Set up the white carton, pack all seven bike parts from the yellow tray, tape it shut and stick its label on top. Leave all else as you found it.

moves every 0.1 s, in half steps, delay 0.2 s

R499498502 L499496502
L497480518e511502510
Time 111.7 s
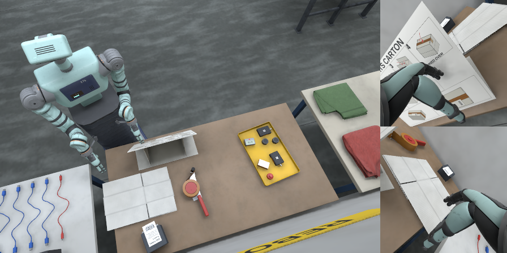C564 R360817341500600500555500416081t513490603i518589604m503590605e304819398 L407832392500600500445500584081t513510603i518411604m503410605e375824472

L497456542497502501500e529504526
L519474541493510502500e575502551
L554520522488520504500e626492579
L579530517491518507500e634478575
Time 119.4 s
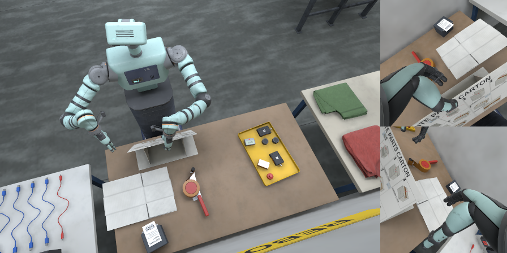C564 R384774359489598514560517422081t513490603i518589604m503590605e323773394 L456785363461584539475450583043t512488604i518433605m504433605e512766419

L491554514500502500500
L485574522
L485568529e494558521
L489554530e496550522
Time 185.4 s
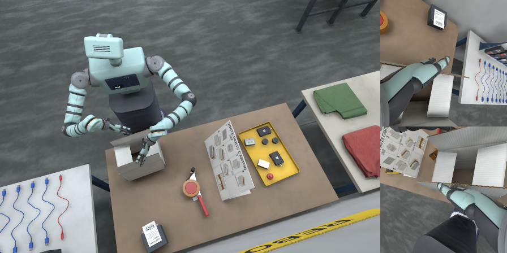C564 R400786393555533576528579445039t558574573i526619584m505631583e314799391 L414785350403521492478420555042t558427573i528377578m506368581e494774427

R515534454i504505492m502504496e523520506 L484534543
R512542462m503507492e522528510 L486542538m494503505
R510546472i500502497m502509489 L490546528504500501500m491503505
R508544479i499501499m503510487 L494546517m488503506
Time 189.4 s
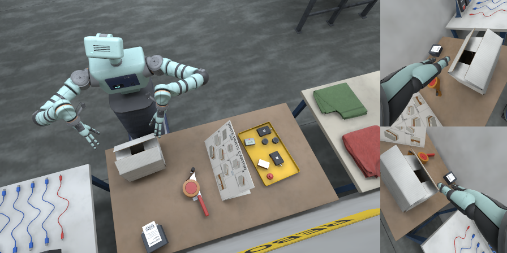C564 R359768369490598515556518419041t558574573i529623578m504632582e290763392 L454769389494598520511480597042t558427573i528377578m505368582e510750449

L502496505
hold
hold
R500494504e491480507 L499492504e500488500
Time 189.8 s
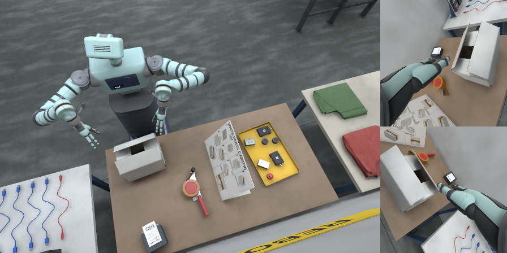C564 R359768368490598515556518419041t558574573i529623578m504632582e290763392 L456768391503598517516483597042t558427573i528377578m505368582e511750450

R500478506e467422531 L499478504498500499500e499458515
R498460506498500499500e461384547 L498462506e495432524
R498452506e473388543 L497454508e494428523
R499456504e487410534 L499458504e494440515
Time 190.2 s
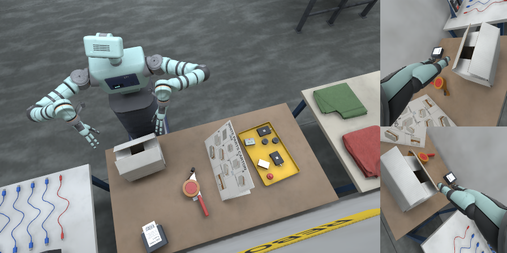C564 R359764369490598514556518419041t558574573i529623578m505632582e285748398 L456764391503599517516483597042t558427573i528377578m505368582e510741454

R499470497e494434523 L503470499e495452509
Re497460514 Le497470508
L501500496
R500500500
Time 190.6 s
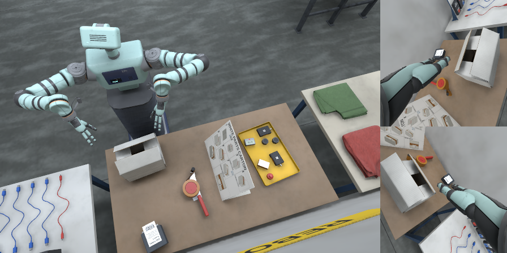C564 R359757369490598514556517419041t558574573i529623578m505632582e283732404 L456757391503599517516483597042t558427573i528377578m505368582e509730457

L499494502500500500500
R499494504500500500500
L498494506
B499502497
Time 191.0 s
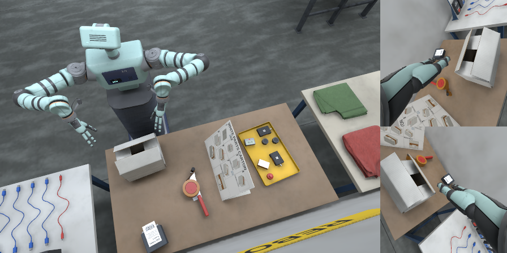C564 R359758368490598515556518419041t558574573i529623578m505632582e283732404 L456758390503598517516483597042t558427573i528377578m505368582e509730457

B498505490
B498509482
B497513474
B495517466
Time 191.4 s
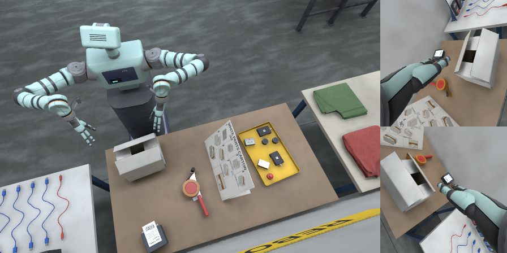C564 R357758370491598515554518418041t558574573i529623578m505632582e282732408 L455757389504598517519483597042t558427573i528377578m505368582e510730454

B494521458
B493524451
B493528445
B492531439
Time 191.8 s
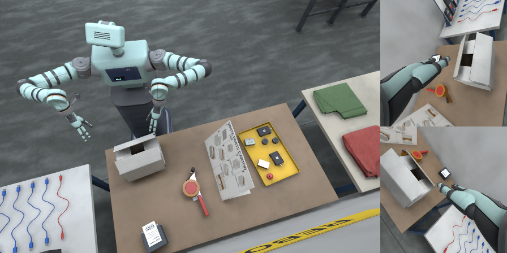C564 R351758379493598516543518411041t558574573i529623578m505632582e281732426 L451757385506598516531483594042t558427573i528377578m505368582e513730443

B492533434
B491535430
B491537426
B491539423
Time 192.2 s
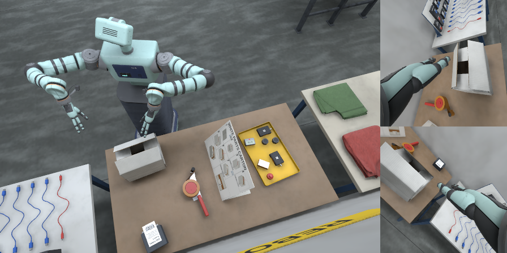C564 R344758394496598517524518405041t558574573i529623578m505632582e285732454 L443758380509598515549483585042t558427573i528377578m505368582e516730423

B491540421
B490540420
B490541420
B490541421
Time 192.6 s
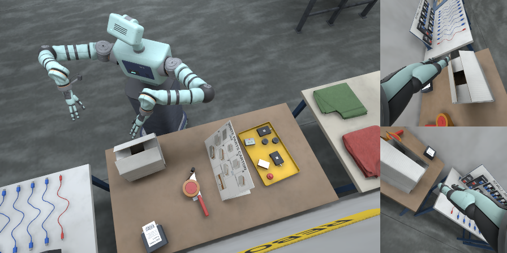C564 R339757413500598517500517402041t558574573i529623578m505632582e297732486 L432757376512598512568483571042t558427573i528377578m505368582e513730400

B491539422
B491538424
B491537427
B492535431
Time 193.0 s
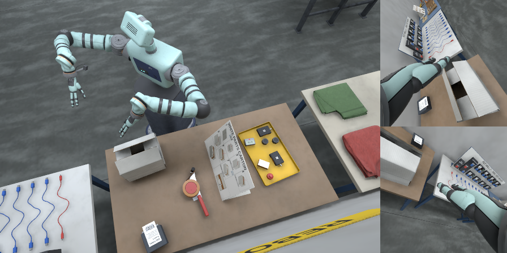C564 R340757433504598517476517404041t558574573i529623578m505632582e316732514 L421757374515599509583483552042t558427573i528377578m505368582e505730378

B492532435
B492530440
B493527447
B494523454
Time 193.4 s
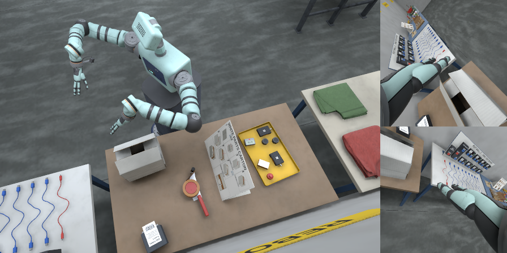C564 R344757449508598516457518411041t558574573i529623578m505632582e337732533 L411758375516598506592483534042t558427573i528377578m505368582e495730362

B495520461
B496516468
B496512475
B497508483
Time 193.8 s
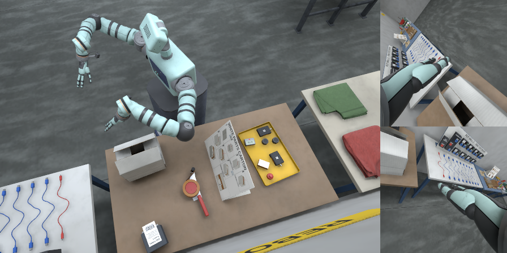C564 R348757458509598515447518417041t558574573i529623578m505632582e352732542 L406758376517599504596483522042t558427573i528377578m505368582e487730353

B499504492
hold
hold
hold
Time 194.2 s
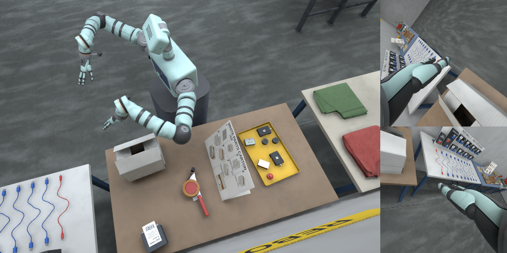C564 R349757461510598514444517419041t558574573i529623578m505632582e356732545 L404757377517599503597483519042t558427573i528377578m505368582e484730351

hold
hold
hold
Lt504509506i498505506m500503503
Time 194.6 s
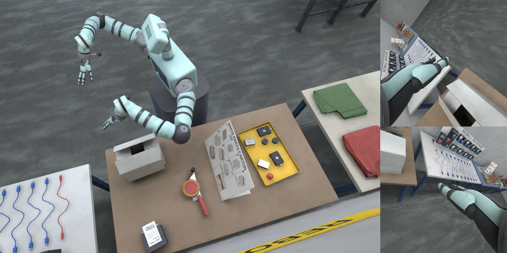C564 R349758461510598514444518419041t558574573i529623578m505632582e356732545 L404758377517598503597483519042t558427573i528377578m505368582e485730351

Lt501535521i494514515m500511511
Lt481561531i491526522m499528520
Lt460569524i492527519m499529517
Lt456553511m499530511
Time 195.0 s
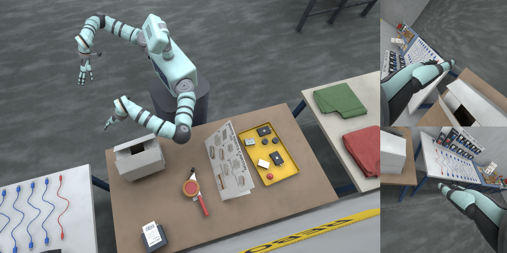C564 R349757461510598514444518419041t558574573i529623578m505632582e356732545 L404758377517598503597483519059t559456593i523390592m505380594e485730351

Lt472531500i498511505
Lt487514497m500510502
Lt494506498
Lt495503499
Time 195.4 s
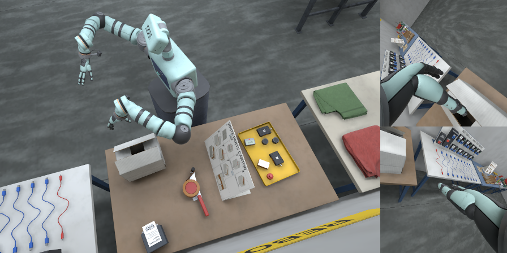C564 R349757461510598514444518419041t558574573i529623578m505632582e356732545 L404758377517599503597483519081t518508604i518410604m504409605e485730351

hold
hold
hold
hold
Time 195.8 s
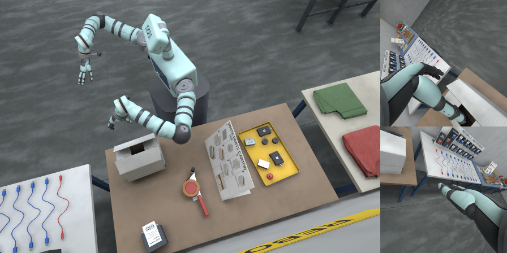C564 R349757461510598514444518419041t558574573i529623578m505632582e356732545 L404758377517598503597483519081t513511603i518410604m504411605e485730351

L499514461502510511500t500497501i500508501m500503500
R500500506498500499500 L497532422504522523500t500491501i500513501m500509500
R487516529492496493500 L502538407501520526500t500488501i500515501m500512500
R472534558486492486500 L510538404499514525500t500488500i500513500m500512500
R468540575489492490500 L516538406498510523500t500488500i500506500m500512500
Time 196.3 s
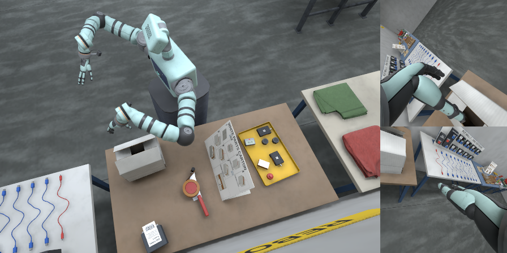C564 R348758462511599513445517418041t558574573i529623578m505632582e357734549 L403762366506600504599493509074t513505604i518421605m504416605e494738349

R471542577 L519536409497508520500t500490500i500505500m500510500
R478546554506498507500 L525538409494502517500t500494500i500503500m500505500
R484546526515500516500 L533542406493498514500t500497500m500501500
R491526507512500513500 L539542406493496512500t501488499i499509499m500503499
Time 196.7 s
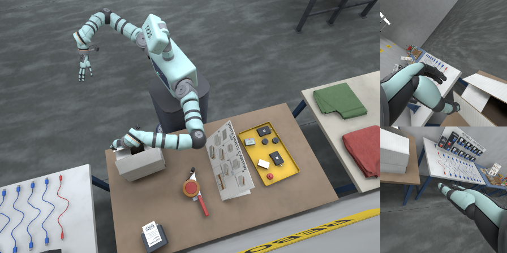C564 R342768477516598508449515415041t558574573i529623578m505632582e364738564 L406771345490599503599510502049t513492604i518430605m504430605e506744350

R498506499505500504500 L544542410492494510500t500498500i500502500m500501500
L551540414491494507500t500491499i500506500m500505500
L555538420489494507500t499504500i500496500m500500501
L558540425490492505500
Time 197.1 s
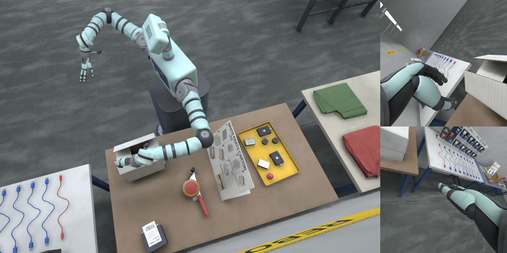C564 R339773479509599515448517416041t558574573i529623578m505632582e363739563 L415781324481598497598519505039t513485604i518436605m504432605e514745352

L561540427489490500500i500496500
L566540431489490500500
L569540434489490500500e520498510
L574540438488488498500
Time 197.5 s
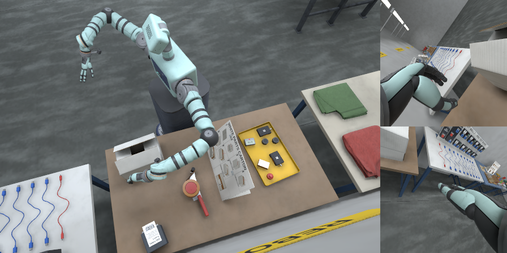C564 R339773479509599514448517416041t558574573i529623578m505632582e363739563 L428791306479597489597522509043t512488604i518433605m504432606e519747354

L580538444489488496500
L585538450488488493500
L587536455488488491500
L590536459488488491500e521510508
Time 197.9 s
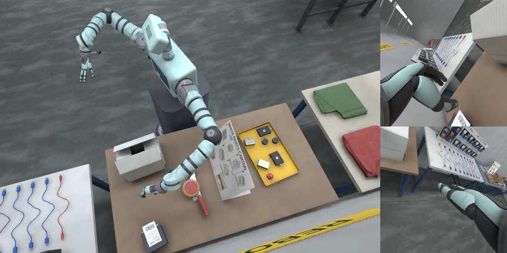C564 R339773479509599515448517416041t558574573i529623578m505632582e363739563 L445801292482596479596522516043t512488604i518433605m504432606e524746356

L591534461488488491500e526520510
L595532469489488490500e531522514
L596530476490490488500e534524517
L601528482490490486500e535520520
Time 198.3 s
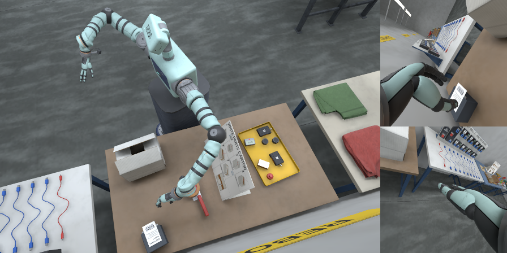C564 R339773479509599514448517416041t558574573i529623578m505632582e363739563 L465809282490595470596517523043t512488604i518433605m504432606e530749358

L602522489490488486500e542516526
L603520493490488486500e543524527
L604518496490490486500e541524528
L604518496490490486500e533510525
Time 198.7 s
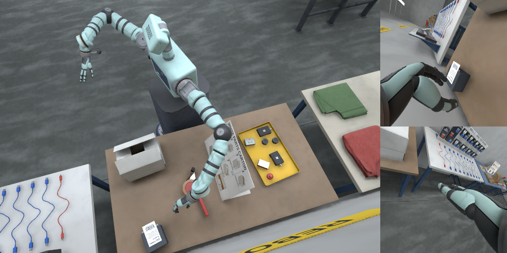C564 R339773479509599515448517416041t558574573i529623578m505632582e363739563 L488815278503593463595509530043t512488604i518433605m504432606e539755364

L598526496490490486500e527514521
L572550497493492489500
L541572498496494492500
L517548500
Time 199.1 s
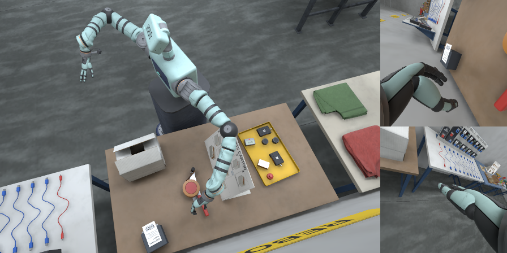C564 R340773479509599514448517416041t558574573i529623578m505632582e363739563 L511822277515589457593502537043t512488604i518433605m504432606e545761368

L504514501
hold
hold
hold
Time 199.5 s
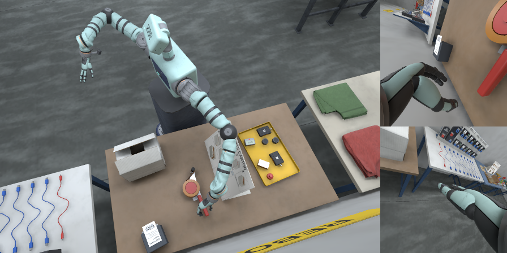C564 R339773478509598515448517416041t558574573i529623578m505632582e363739563 L514831276518589457592500538043t512488604i518433605m504432606e544766368

hold
hold
R500498504 L499494502
hold
hold
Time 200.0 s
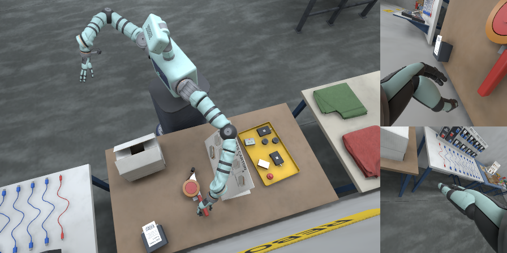C564 R339773479509599515448517416041t558574573i529623578m505632582e363739563 L514831276518588457592500538043t512488604i518433605m504432606e544765368

hold
hold
Le502510505
Le506540513
